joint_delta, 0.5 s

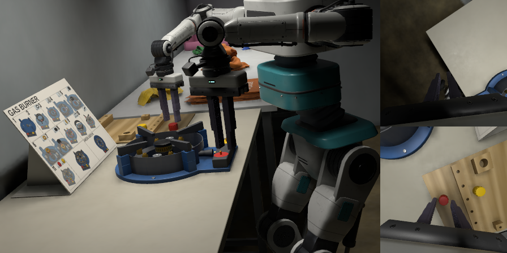R joints 102 78 -115 117 -94 77 9, 372 -368 52, 0 0 -100, 50 -87 0, 45. L joints 112 69 -105 96 -82 94 -116, 451 409 178, 0 0 -100, 61 -79 0, 21. Torso joints 345. Base. Camera 867 1586 587, -26 -92 -28, -94 31 -14

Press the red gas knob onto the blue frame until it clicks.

R481494493494486479499500 B500500500
